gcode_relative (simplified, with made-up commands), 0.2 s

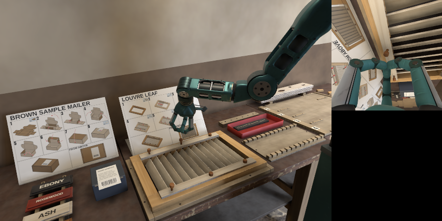R 367 384 915, 4 20 -98, -87 50 7, 0, tips 0 -8 137, 7 4 139, -7 4 138. Base. Camera -435 578 1369, 91 -15 -38, -19 -98 -8

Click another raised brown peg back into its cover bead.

G91 G1 X-0.2 Y1.8 Z-13.2 A-6.8 B0.9 C15.8 S0.0
M100 (thumb) 0.0 1.0 0.3
M100 (index) 0.0 -1.0 -0.3
